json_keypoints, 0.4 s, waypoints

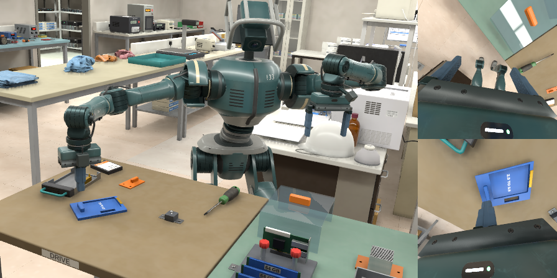R 459 -608 86, 0 1 -100, -31 95 0, 0. L 486 126 259, 0 0 -100, 0 -100 0, 110. Base. Camera 1695 -521 640, -93 21 -31, 20 98 6
{"right": {"points": [458.7, -608.5, 205.8, 462.4, -617.4, 85.7, 456.3, -598.4, 85.8]}, "left": {"points": [486.1, 125.8, 378.8, 486.2, 60.8, 258.8, 486.1, 190.8, 258.8]}, "base": [0.0, 0.0, 0.000]}

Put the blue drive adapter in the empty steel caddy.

{"right": {"points": [452.5, -610.5, 166.7, 460.5, -633.6, 46.6, 445.6, -585.9, 46.8]}, "left": {"points": [486.2, 125.7, 378.8, 486.3, 60.7, 258.8, 486.2, 190.7, 258.8]}}
